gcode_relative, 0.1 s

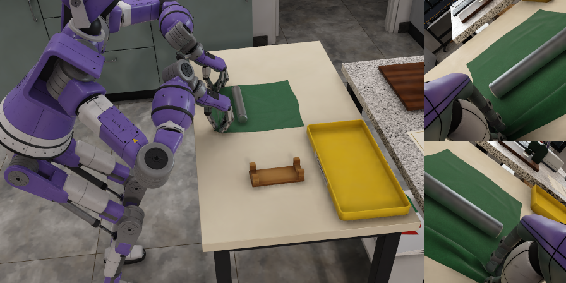R 462 -97 835, 0 0 -100, 100 0 0, 6, tips 15 35 124, 21 56 125, 4 56 125, -13 51 122. L 462 115 835, 0 0 -100, -100 0 0, 2, tips 15 -37 125, 21 -51 126, 4 -56 125, -13 -49 122. Base. Camera 449 -1270 1692, -1 79 -62, 100 -4 -7

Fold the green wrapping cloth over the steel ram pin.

T1 G91 G1 X0.0 Y0.0 Z0.0 A0.0 B0.0 C0.0 S0.0
T1 M100 (thumb) 0.1 1.3 0.2
T1 M100 (index) 0.0 -1.4 0.0
T1 M100 (middle) 0.0 -1.3 0.0
T2 G91 G1 X0.0 Y0.0 Z0.0 A0.0 B0.0 C0.0 S0.0
T2 M100 (thumb) 0.0 -1.2 0.2
T2 M100 (index) 0.1 1.2 -0.6
T2 M100 (middle) 0.0 1.6 0.0
